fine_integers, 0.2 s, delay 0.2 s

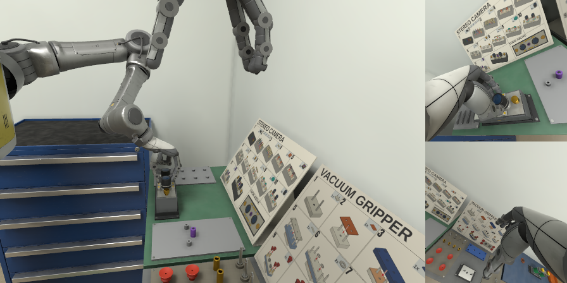R 569 -336 498, 0 0 -100, 100 0 0, 104, tips 9 -10 133, 25 112 135, 7 113 135, -11 113 131. L 527 125 109, 0 0 -100, -94 -34 0, 24, tips 15 -29 134, 26 -70 135, 6 -70 135, -11 -44 65. Base. Camera 516 -672 509, 19 93 -32, 98 -19 4
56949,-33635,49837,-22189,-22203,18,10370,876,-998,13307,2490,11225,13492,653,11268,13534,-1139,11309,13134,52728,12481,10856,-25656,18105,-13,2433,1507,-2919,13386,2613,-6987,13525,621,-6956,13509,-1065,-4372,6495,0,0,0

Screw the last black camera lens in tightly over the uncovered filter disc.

56928,-33558,49862,-22193,-22205,40,10370,877,-993,13308,2491,11221,13493,655,11266,13535,-1140,11305,13136,52693,12570,10863,-14844,27689,-95,920,1612,-4547,12982,2500,-6243,13330,636,-6091,13220,-1067,-4503,6090,4,7,0
